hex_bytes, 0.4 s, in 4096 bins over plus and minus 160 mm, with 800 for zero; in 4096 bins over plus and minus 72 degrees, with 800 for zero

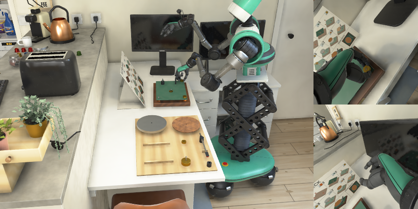R 37 653 2192, -68 64 -36, -47 -1 88, 20, tips 14 23 124, 15 71 126, 7 44 74, -10 40 66, -22 39 59. L 171 963 2076, -3 100 -1, 93 2 -37, 18, tips 16 -31 124, 23 -61 124, 6 -65 125, -10 -40 59, -21 -40 54. Base. Camera 1034, -1 49 87, 100 2 0

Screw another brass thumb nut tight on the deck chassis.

800800800800800800CB38008008008008008008008008008008008008008008007D5809810814812C3FFA27F77BF7E67F381480680281D7FD7F47EB7E77FE7FB7EF800800800
